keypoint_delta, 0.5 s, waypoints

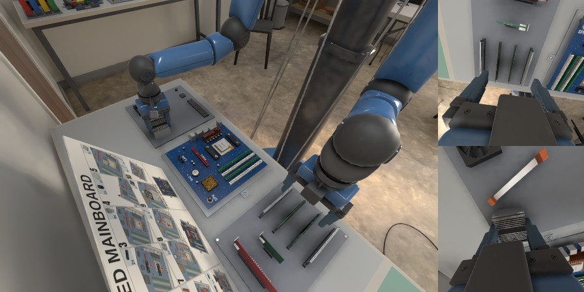R -204 526 504, 0 100 0, 87 0 49, 58. L 211 429 179, 0 100 0, -62 0 78, 94. Base. Camera 556, 2 78 62, 100 -3 0

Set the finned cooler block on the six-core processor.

R500487500509500505492500495 L500500500 B500500500
